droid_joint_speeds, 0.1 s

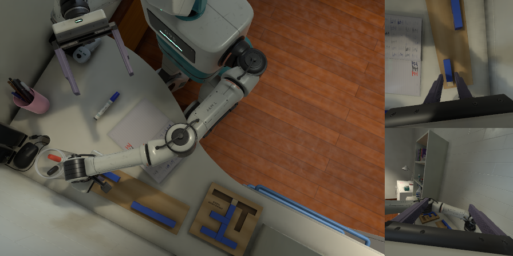R joints 67 21 -18 129 -106 75 16, 396 22 433, 39 92 -9, 92 -39 7, 128. L joints 94 6 -95 40 -84 90 140, 618 101 49, 0 0 -100, 96 27 0, 36. Torso joints 212. Base. Camera 429 350 1104, -14 -12 -98, -69 72 1

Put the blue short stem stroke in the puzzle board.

[0.00, 0.00, 0.00, 0.00, 0.00, 0.00, 0.00, 0.00, -0.08, 0.03, -0.02, 0.05, -0.03, -0.08, 0.02, 0.72, 0.000, 0.000, 0.000, 0.00]
